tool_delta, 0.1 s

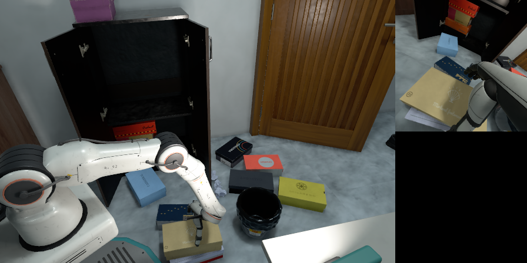R -71 1088 741, -21 97 -9, -18 5 98, 136, tips 21 -33 164, 30 167 165, 6 167 166, -18 168 161, -40 164 133. Base. Camera 1315, -3 56 83, 100 5 0

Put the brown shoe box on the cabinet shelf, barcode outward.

R494504528500500500500t500500500i500500500m500501500r500500500l500500500
